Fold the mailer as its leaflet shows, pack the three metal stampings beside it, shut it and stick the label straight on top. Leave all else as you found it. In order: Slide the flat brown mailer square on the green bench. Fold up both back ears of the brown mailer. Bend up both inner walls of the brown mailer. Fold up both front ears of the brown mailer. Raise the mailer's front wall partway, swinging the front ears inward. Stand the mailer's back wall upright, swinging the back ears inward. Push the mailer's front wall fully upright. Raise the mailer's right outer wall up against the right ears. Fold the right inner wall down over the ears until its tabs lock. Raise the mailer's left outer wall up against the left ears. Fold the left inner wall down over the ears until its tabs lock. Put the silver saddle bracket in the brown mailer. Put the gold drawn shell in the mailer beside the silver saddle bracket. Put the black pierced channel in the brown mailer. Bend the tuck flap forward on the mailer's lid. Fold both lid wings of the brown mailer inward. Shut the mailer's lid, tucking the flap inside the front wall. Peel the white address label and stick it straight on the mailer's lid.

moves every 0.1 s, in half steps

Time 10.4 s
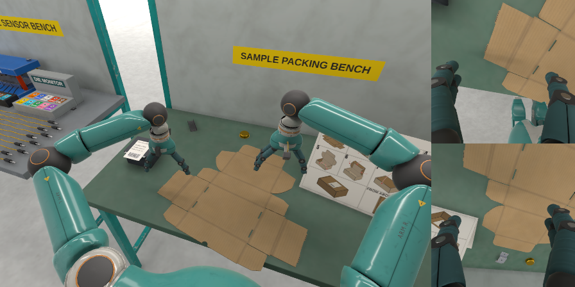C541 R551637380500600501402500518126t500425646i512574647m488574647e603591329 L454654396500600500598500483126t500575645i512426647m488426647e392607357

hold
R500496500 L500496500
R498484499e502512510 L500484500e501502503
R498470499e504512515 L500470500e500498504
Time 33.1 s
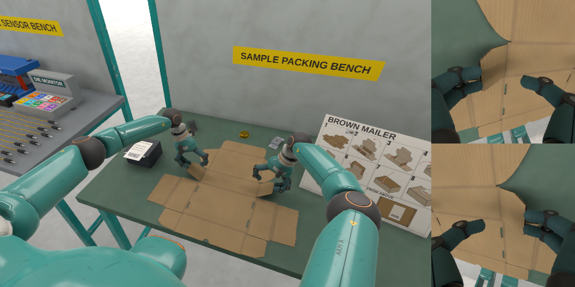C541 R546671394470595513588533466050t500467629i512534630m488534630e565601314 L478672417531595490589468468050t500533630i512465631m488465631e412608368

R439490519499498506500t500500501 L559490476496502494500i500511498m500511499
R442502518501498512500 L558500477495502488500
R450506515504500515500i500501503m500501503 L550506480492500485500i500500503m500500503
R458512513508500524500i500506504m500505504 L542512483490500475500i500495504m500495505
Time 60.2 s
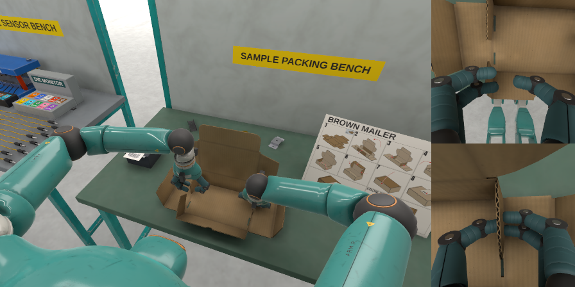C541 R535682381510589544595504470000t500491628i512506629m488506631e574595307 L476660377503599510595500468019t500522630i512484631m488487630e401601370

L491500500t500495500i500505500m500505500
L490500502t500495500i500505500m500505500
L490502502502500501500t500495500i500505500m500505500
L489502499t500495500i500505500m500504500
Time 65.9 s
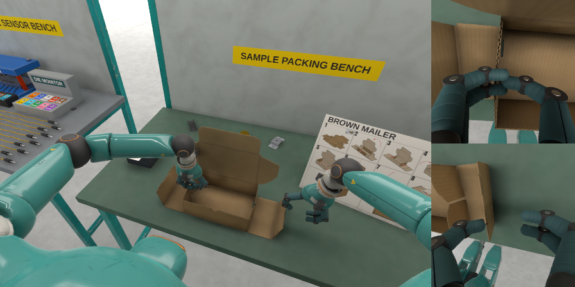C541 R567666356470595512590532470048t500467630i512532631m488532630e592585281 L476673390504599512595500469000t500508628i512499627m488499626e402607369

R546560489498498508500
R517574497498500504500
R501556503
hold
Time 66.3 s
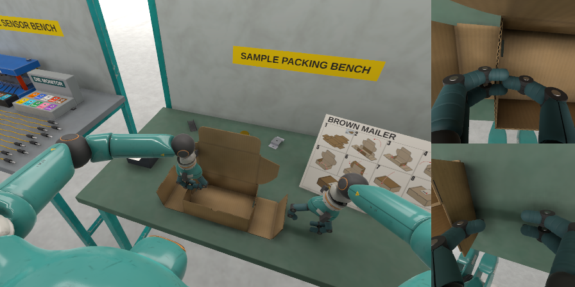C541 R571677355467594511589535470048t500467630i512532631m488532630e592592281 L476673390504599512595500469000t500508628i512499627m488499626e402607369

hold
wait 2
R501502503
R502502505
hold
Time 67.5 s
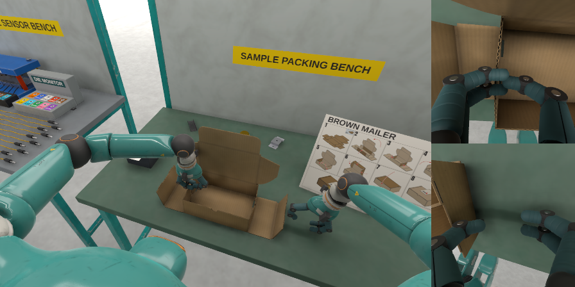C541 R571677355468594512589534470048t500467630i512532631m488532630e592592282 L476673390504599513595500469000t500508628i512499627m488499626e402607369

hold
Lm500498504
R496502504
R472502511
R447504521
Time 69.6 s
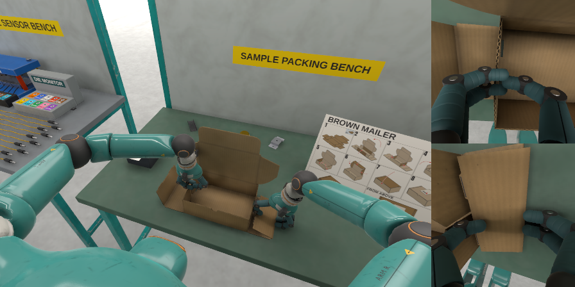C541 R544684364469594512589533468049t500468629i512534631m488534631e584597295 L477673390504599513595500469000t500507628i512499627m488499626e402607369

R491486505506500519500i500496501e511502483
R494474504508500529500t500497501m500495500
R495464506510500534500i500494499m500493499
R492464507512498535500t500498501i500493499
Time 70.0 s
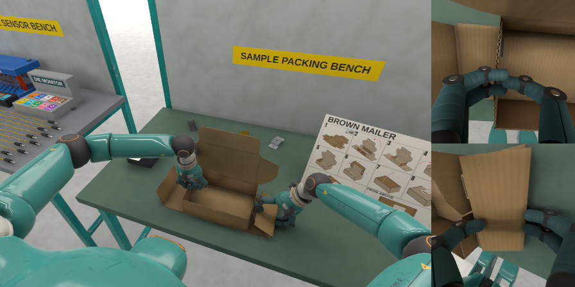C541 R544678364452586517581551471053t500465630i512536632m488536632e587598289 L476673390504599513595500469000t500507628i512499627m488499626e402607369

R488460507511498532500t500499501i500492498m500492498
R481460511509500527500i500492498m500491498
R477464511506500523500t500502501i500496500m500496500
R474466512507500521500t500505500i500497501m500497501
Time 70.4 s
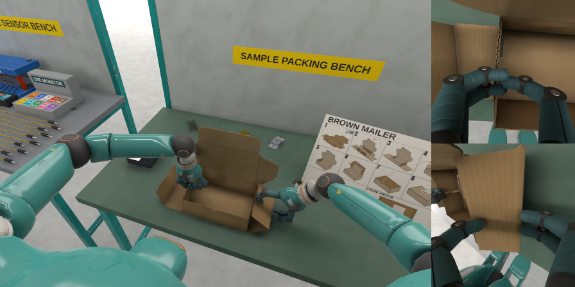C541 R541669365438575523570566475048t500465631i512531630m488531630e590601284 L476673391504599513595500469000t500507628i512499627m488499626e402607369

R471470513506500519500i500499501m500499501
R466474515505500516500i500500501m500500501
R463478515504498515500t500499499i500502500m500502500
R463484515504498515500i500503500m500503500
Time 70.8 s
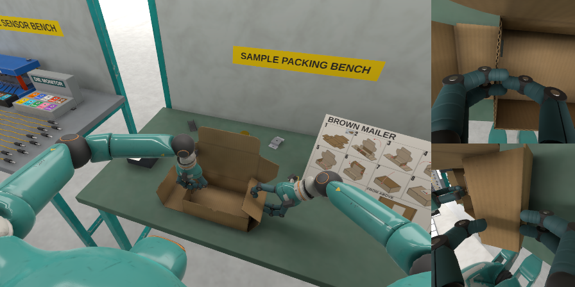C541 R534663367430567525563575478045t500468630i512531631m488531631e589602284 L476673391504599513595500469000t500507628i512499627m488499626e402607369

R463488515505500513500
R470498512508500511500
R479510507514500507500
R488516505515500505500
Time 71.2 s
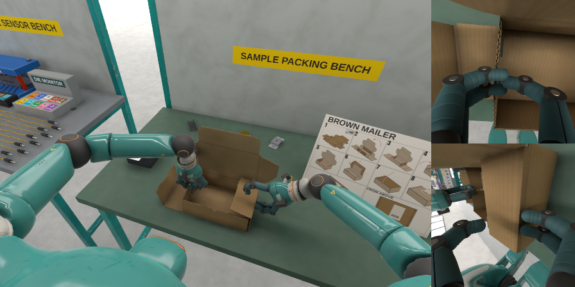C541 R529663369426560530558580484047t500467630i512531630m488531629e589606283 L476673391504599513595500469000t500507628i512499627m488499626e402607369

hold
hold
Ri500503502m500505503
hold
R498512504497502492500i500504502m500506503
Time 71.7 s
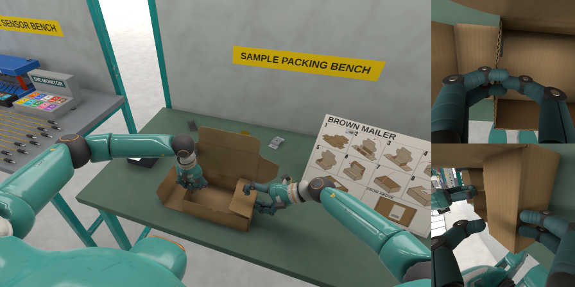C541 R528663369425558531557581486045t500467630i512530629m488529629e589608282 L476673391504599513595500469000t500507628i512499627m488499626e402607369

R493516505491502478500i500505503
R490520506485502466500m500508504
R488514510487504463500e489436546
R490514506487504463500m500499500
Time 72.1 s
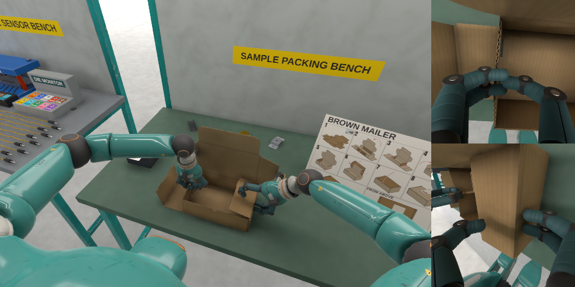C541 R527666370437573528570568480050t500467630i512535632m488535632e587598289 L476673391504599513595500469000t500507628i512499627m488499626e402607369

R491516505487504463500i500499500m500497499
R492516507487502463500i500498499m500496498
R493516505485502462500
R495518506485504462500i500498499 Lt500499501
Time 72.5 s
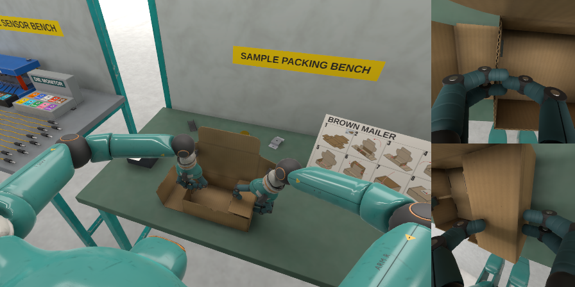C541 R525669370463591520587541472049t500467630i512534632m488533631e581588300 L476673391504599513595500469000t500507628i512499627m488499626e402607369

R496520507486504464500i500498499m500498499
R499522506486502464500t500499500i500498499m500498499
R500522504485502462500i500498499m500498499
R500526504485504462500m500498500
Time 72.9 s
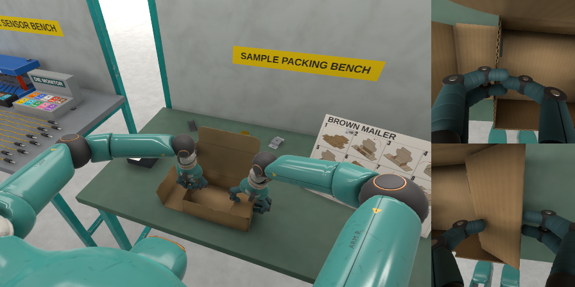C541 R525673370489599511593514467048t500467629i512532630m488532630e571583311 L477673390504599513595500469000t500507628i512499627m488499626e402607369

R500528504487504463500i500499500 Lt500499500
R502528501491502469500t500500501m500499500
R503524499496502476500t500504501i500497500m500497500e460498527
R504522496505502485500t500504500
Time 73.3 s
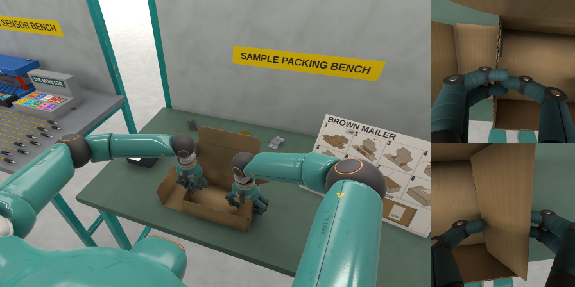C541 R526678370512599505593490465047t500467630i512531630m488531630e560583319 L477673390504599513595500469000t500507628i512499627m488499626e402607369

R505516494512500493500
R506514492516498499500t500504499i500496500m500496500
R507514490517498502500
R507516490515498501500m500497500
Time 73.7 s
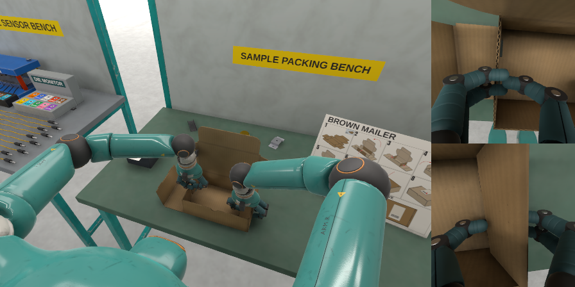C541 R527680368515597516593492464040t500471629i512528630m488527630e563582317 L477673390504599513595500469000t500507628i512499627m488499626e402607369

R506516492515498501500t500503499i500497499m500498499
R504512496m500498499
R504508497502500501500m500498500
Ri500499500
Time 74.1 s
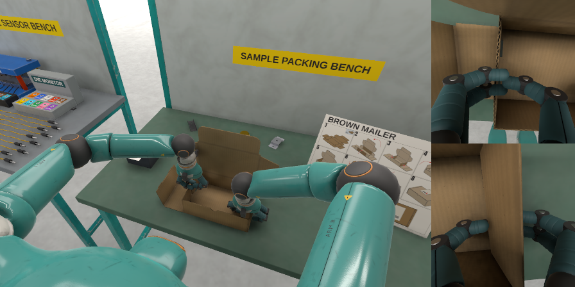C541 R527682367514596524593495464036t500472629i512525630m488525629e565582316 L477673390504599513595500469000t500507628i512499627m488499626e402607369

R501502503500500500500 L501502503500500500500
hold
Rt500504500i500498500m500498500
Lt500499500
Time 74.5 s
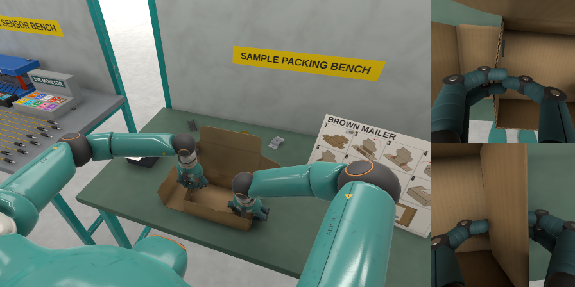C541 R528682368514596524593495464035t500472629i512525630m488525630e566582316 L477673391504599513595500469000t500507628i512498629m488498629e402607370

Rt500505499i500497499m500496499
Rt500505498i500496499
Rt500506498i500495499m500495498 L498514499
L495532497497500501500
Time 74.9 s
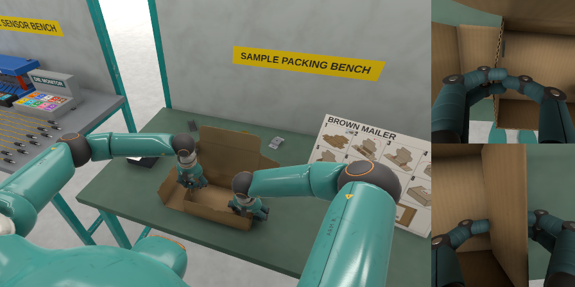C541 R528681367514596524593495464033t500474629i512524630m488524630e565582315 L477673391504599513595500469000t500507629i512498629m488498629e402607369

Rt500507497m500494498 L492546494495500502500
Rt500508497i500494499 L492546494
Rt500508496i500494498m500493498
Rt500509496i500493498
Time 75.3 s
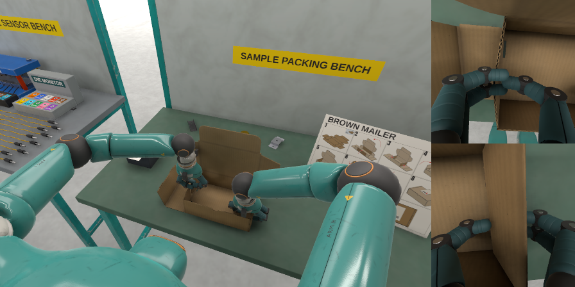C541 R528682367514596524593495464031t500475630i512523630m488523630e565582315 L476673391504599513595500469000t500507628i512499626m488499626e402607369

hold
Rt500509495i500492498m500492498
R498502499
R498506495t500510494i500492497m500491497
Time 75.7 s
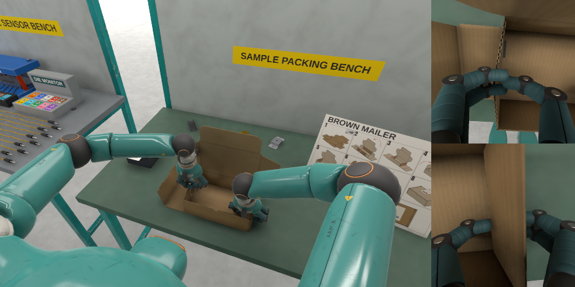C541 R528682367514596524593495464028t500476630i512522630m488522630e565582315 L476674391504599513595500469000t500507627i512499626m488499626e402607369

R500508491506498501500t500511494i500491497
R503510490513498500500
R503512490518498500500t500512494m500493499
R501510489522498500500t500511494i500493499m500493499
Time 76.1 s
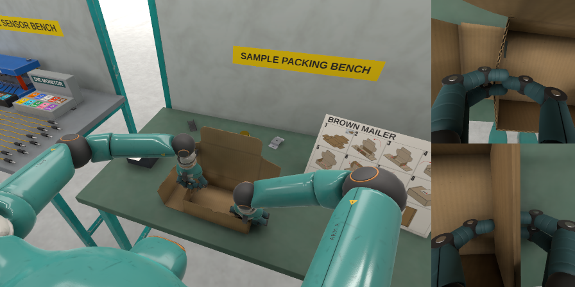C541 R528684365515594532594497465019t500481628i512517628m488517628e568584313 L476674391504599513595500469000t500507627i512499626m488499626e402607369

R502506492518498500500t500511494i500492498m500493499
Rt500510495i500492499m500493499
R499502502t500510495i500491498m500493499
Rt500511494i500491497m500492498
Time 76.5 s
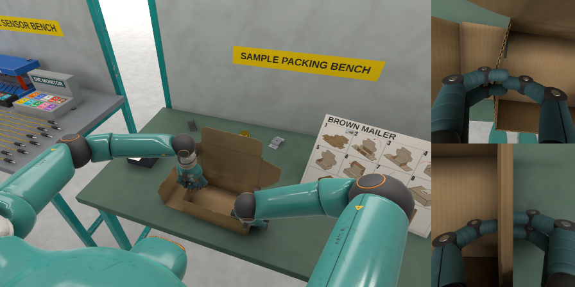C541 R529685363515591539594500465010t500486627i512514628m488513628e570586312 L476674391504599513595500469000t500507627i512499626m488499626e402607369

Rt500510494i500490496m500491497
Rt500510494i500489496m500490497
Rt500510495i500488496m500490497
Rt500510494m500489496
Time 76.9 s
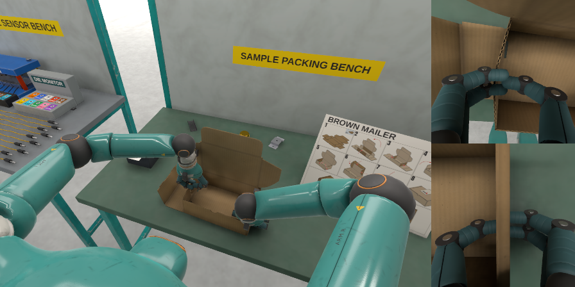C541 R529685363515591539594500465005t500490626i512512628m488511628e570586311 L477674391504599513595500469000t500507627i512499626m488499626e402607369

Rt500511493i500487494
Rm500488494
Rm500489495
Rt500509494i500490495m500491496 L496532496
Rt500506496i500492497m500493498 L497516496
Rt500504498i500493498m500495499 L502494496496502498500t500500501i500496504m500496504
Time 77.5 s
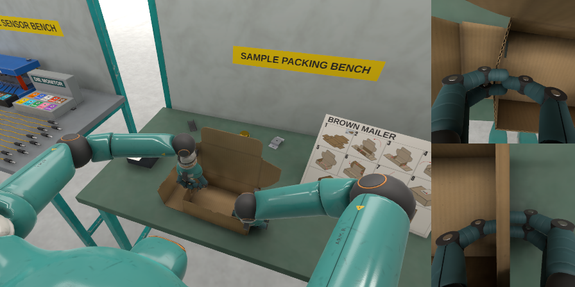C541 R529685363515591539594500465005t500490627i512512629m488511629e571586311 L476673391503599512595501469000t500507628i512499627m488499627e402607369

Rt500503498i500494498m500496499 L510468498497504496500t500506502i500490504m500490504
Rt500502499 L532452494498512490500t500511501i500486502m500486502
Ri500496498m500497499 L556456485496522485500t500511501i500487501m500486501
R503504499i500496499 L570470476495528482500m500491500
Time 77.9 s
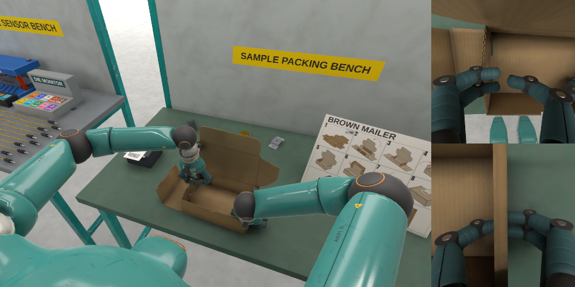C541 R528685364514591539594500465005t500488628i512511629m488510630e570586312 L481666390509599510593496463008t500514630i512488630m488489631e404604370

Rt500503499i500497499m500498500 L574474476496530480500
Rt500502499 L571476477497530479500
Rt500504498i500496498m500497499 L573476478497530479500
Rt500504498 L573474478499530479500
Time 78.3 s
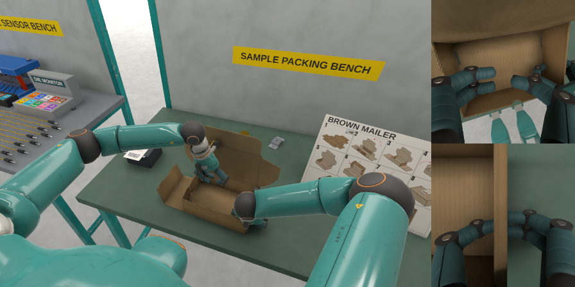C541 R529685364515591539594500465005t500488628i512511630m488510630e570585312 L499659384527596503579480442020t500519630i512482631m488482631e410604370

L573474478502528479500
L574476476502526479500
L574478476503526479500
L577482475503520481500
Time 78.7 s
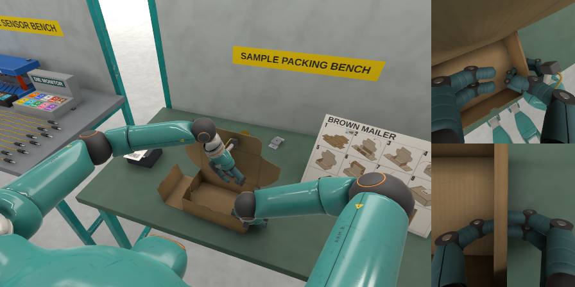C541 R529685364515591539594500465005t500488628i512511630m488510630e570585311 L516652379541591498561471427020t500519630i512482631m488482631e418604369

L583490472502514487500
L587498469501508494500
L589504468
L566528475
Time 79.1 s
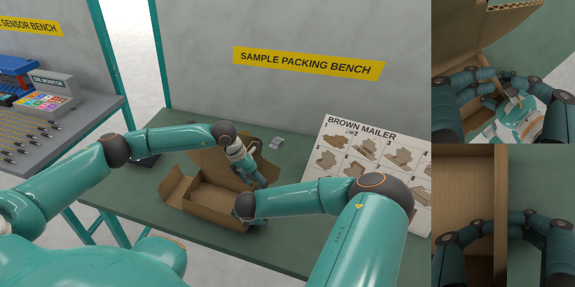C541 R529685364514591539594500465005t500488628i512511630m488510630e570585312 L534651373546588495554468422020t500519630i512482631m488482631e433604365

R501504498 L537556485501500498500
L505566494
L487558498
L487538500
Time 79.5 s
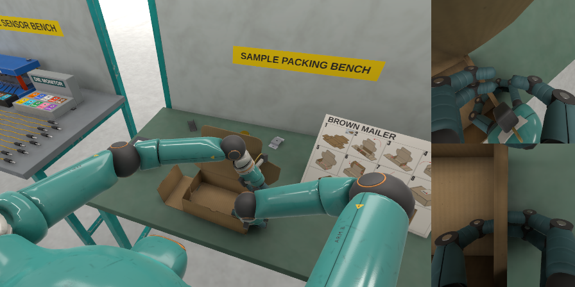C541 R529685364514591539594500465005t500488628i512511630m488510630e570585311 L538662371547588496554468422020t500519630i512482631m488482631e437610362

hold
hold
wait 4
L497502501
hold
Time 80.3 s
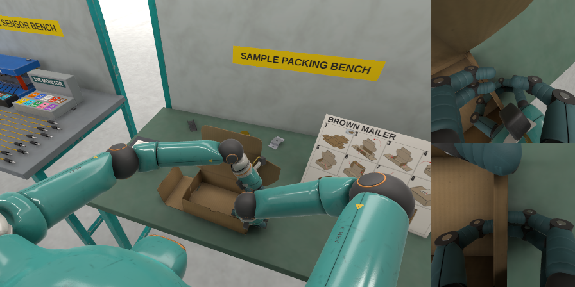C541 R529685364514591539594500465005t500488628i512511630m488510630e570586311 L537664370547588496554468422020t500519630i512482631m488482631e435611362

L500502500
hold
hold
L500508500
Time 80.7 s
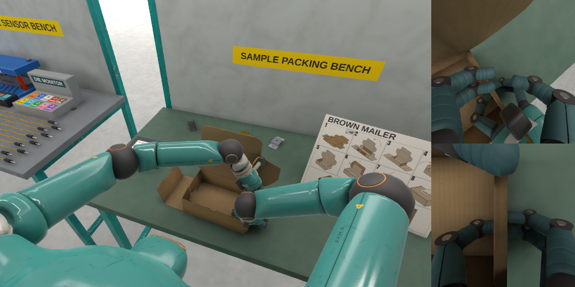C541 R529685364514591539594500465005t500488628i512511630m488510630e570586311 L537664370547588496554468422020t500519630i512482631m488482631e435611362

L500518500
L500524500
L498526499
L498534499
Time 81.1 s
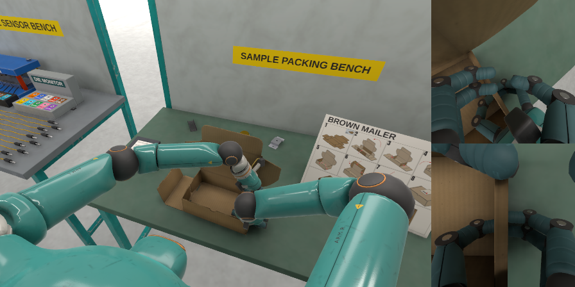C541 R529685364515591539594500465005t500488628i512511630m488510630e570586311 L536666371547588496554468422018t500519630i512482631m488486626e436612362

R500504500 L499540497m500494506
Rt500503499 L498538495
Lm500488511
Li500498501m500486512
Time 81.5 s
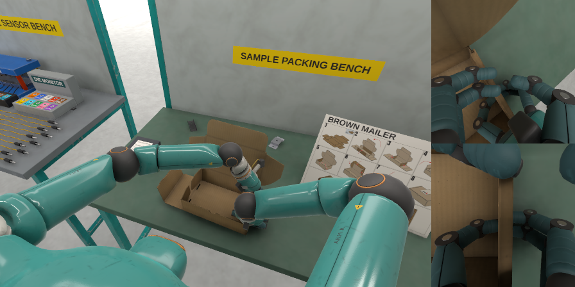C541 R529685363515591539594500465005t500488628i512511629m488510630e570586311 L537668372547588497554468422015t500519630i512484630m488490623e436612361

Lt500500499i500497501m500484513
Lm500482514
Li500496502m500480515
L498538495m500478516
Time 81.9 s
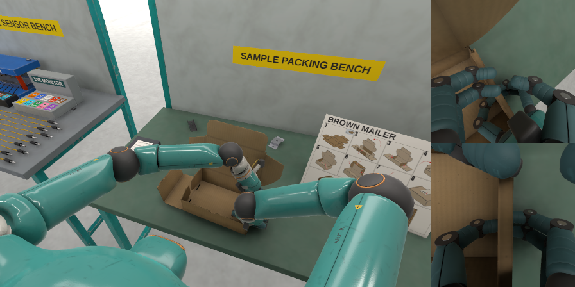C541 R529685363515591538594500465005t500488628i512511629m488510630e570586311 L537668372547588497554468422015t500519629i512483630m488490623e436612361

L498540495m500476516
L496542494m500474517
Li500496502m500473517
Lt500500501m500472517
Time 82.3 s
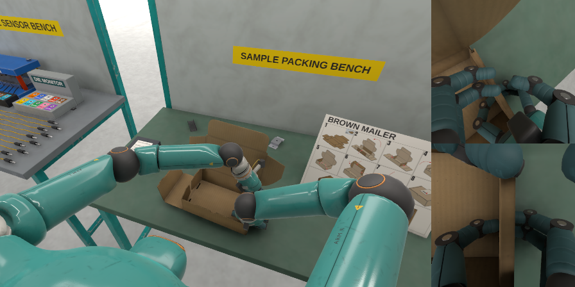C541 R529685363515591539594500465005t500488628i512511630m488510630e570586311 L537668371547588497553468422016t500519629i512482630m488490624e436612361

Lm500471516
L496540496m500471515
Rt500501500i500498500m500499500 L497528496m500470515
Rt500499500i500501500m500501500 L498510495m500469515
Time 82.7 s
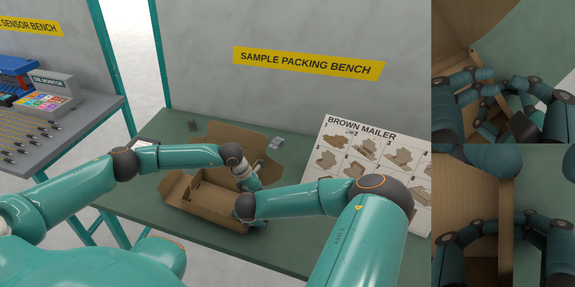C541 R529685363515591539594500465005t500488629i512511630m488510630e570586311 L537668371547588496554468422017t500519630i512481631m488489624e436612361

R499498502t500498500i500502500m500502500 L502490496i500499501
Rt500497500i500503500m500503500 L507474499t500501500i500500499m500470512
R502496501t500496500i500504500m500504500 L509452504t500510500i500492499m500466504
Rt500495500i500504500m500506500 L511426505t500514500i500488499m500470497
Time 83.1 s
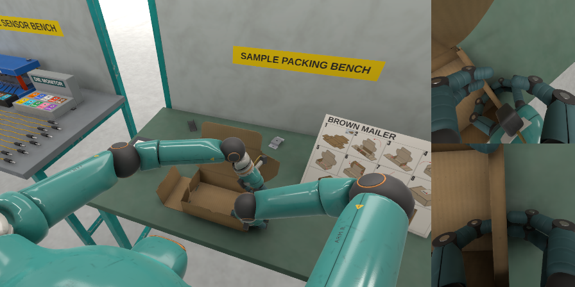C541 R529685363514591539594500466011t500485629i512514630m488512630e571586311 L537662370546589496554468422030t500520630i512479631m488465637e437609363

R500496500 L486428511m500496495
R500496500i500502500 L446458520m500515495
R499496502 L414490529497498501500i500498500m500519496e420508523
R499496502i500501501 L402502532496496503500m500514497e410514520
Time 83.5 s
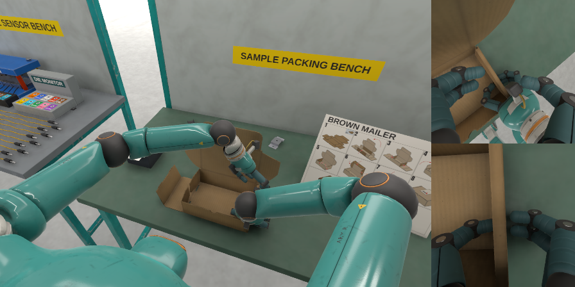C541 R529684363514591539594500465019t500481629i512517630m488517630e571585311 L531650374547588496554468422053t500533630i512468631m488457633e427604367

R499494502 L400512531495492506500t500500501
R500492500 L398518530492486507500
R501484503 L401518529491484509500m500502500
R501478503 L399522528490482511500t500500499m500501500
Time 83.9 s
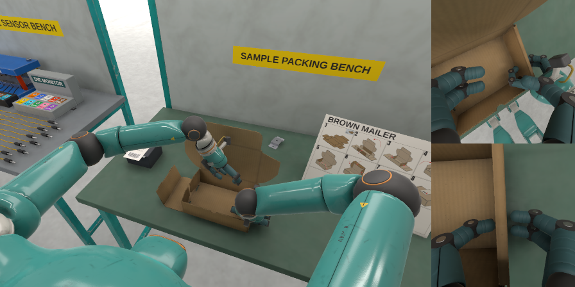C541 R529681364514591539594500466020t500480629i512518631m488518630e571583311 L507652381543590497563467429049t500534631i512468631m488467631e409606370

R501470503496500503500 L400524527490480511500
R500464504496498504500e504464493 L400524527490478511500
R499458502488496510500 L400524527492478512500
R496454500480496517500 L400522527492480512500
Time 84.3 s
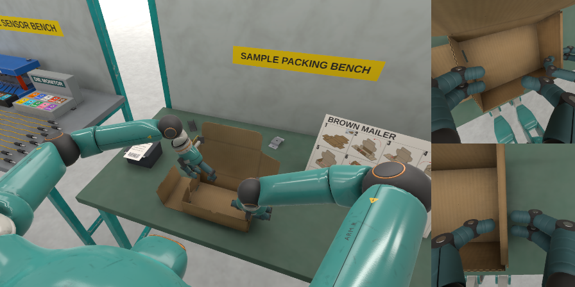C541 R529673365510593536594502467020t500480629i512518631m488518630e572575309 L485657387536593497575469442048t500533630i512468631m488468631e392605368

R488460501475498523500 L400522527492480512500
R480472499472498522500 L400524527492478512500
R472488497467498517500 L399524528492478512500
R468500498467498513500 L399522528493480510500
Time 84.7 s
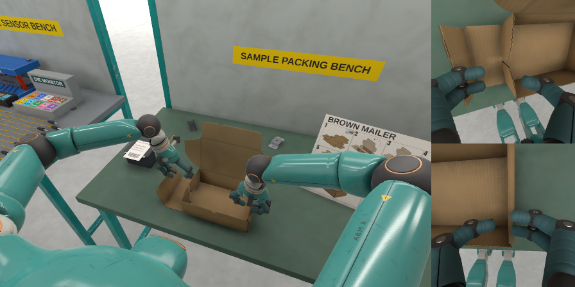C541 R525666364496598517594510467020t500480629i512518631m488518630e572571308 L463661393529596497586472457048t500533630i512468631m488468631e378604365

R474512498475500510500 L398522530491484505500
R486522497486500506500 L400522531489490499500
R495530497e490516511 L405524534488494496500
R499536497m500501501 L413530533487498494500
